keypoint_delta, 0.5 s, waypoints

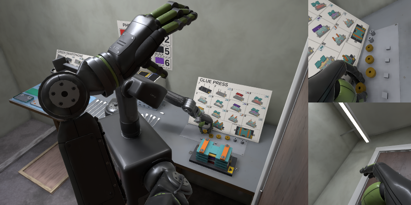R 27 150 422, 72 39 57, 32 -92 22, 96, tips 15 -12 123, 21 106 124, 4 106 125, -13 107 122, -28 104 102. L 266 901 1019, 0 100 0, -98 0 -19, 19, tips 15 -29 124, 23 -62 125, 7 -65 125, -10 -40 60, -21 -40 54. Base. Camera 920, -2 55 83, 100 4 0

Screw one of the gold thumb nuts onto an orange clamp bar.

R500500500t500500500 L497426488515499503485499498t501491498i500502499m500506498r499499497l500498497
